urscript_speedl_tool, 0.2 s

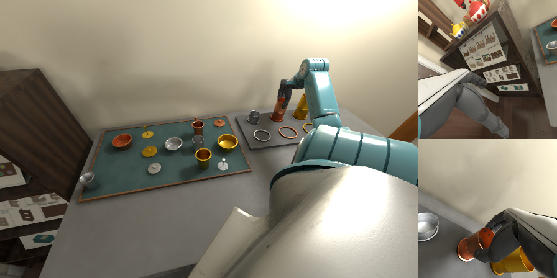R 342 416 658, 0 100 0, 6 0 100, 45, tips 15 15 125, 21 75 125, 4 76 125. L -500 314 -15, 0 100 0, 79 0 -62, 96, tips 15 12 123, 21 -106 124, 4 -106 125. Base. Head -52 45. Camera 1329, 0 71 71, 100 0 0

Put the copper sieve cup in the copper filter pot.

speedl(in_tool([0.001, -0.002, 0.004, 0.00, 0.00, -0.13]), a=5) # right
rq_move(174) # right
set_thumb([-0.002, -0.042, 0.006]) # right
set_index([-0.001, 0.029, 0.003]) # right
set_middle([-0.001, 0.014, 0.002]) # right
speedl(in_tool([0.000, 0.000, 0.000, 0.00, 0.00, 0.00]), a=5) # left
rq_move(0) # left
set_thumb([0.000, 0.000, 0.000]) # left
set_index([0.000, 0.000, 0.000]) # left
set_middle([0.000, 0.000, 0.000]) # left
set_base([0.000, 0.000, 0.00])
set_head([0.00, 0.00])
